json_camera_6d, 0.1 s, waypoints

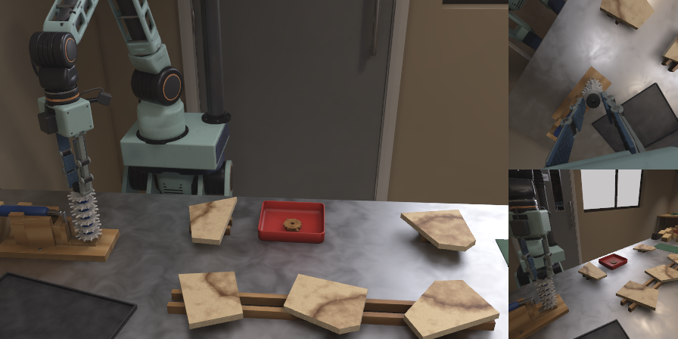R -369 24 1158, 1 88 48, 75 31 -58, 38. Camera 743, -2 -88 -48
{"arm": {"position": [-0.369, 0.024, 1.158], "rotation": [0.658, -0.366, 0.658, 0.753, 0.306, -0.583], "gripper": 0.038}}

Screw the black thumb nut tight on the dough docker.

{"arm": {"position": [-0.368, 0.023, 1.157], "rotation": [0.662, -0.364, 0.655, 0.750, 0.308, -0.586], "gripper": 0.000}}
